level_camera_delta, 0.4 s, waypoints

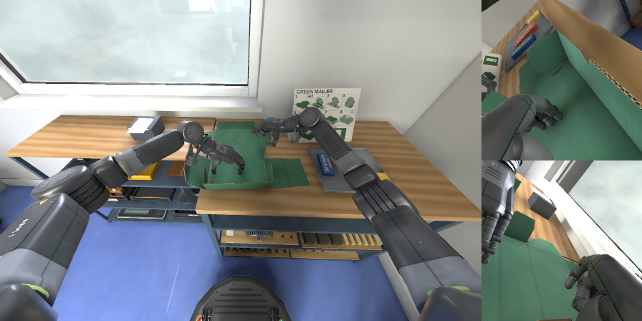R 90 448 535, -31 94 17, -82 -35 46, 37, tips 15 11 112, 15 82 113, 6 43 75, -10 41 66, -21 39 60. L -53 504 407, 1 100 6, -100 1 0, 90, tips 17 7 124, 21 -98 125, 4 -97 124, -12 -99 122, -28 -99 105. Base. Head 0 42. Camera 520, 0 73 68, 100 0 0

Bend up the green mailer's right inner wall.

R531493490499497498500t500500500m499500500l500499500 L497515498499500500497t498496500i500500500m500498501r500500500l500500500
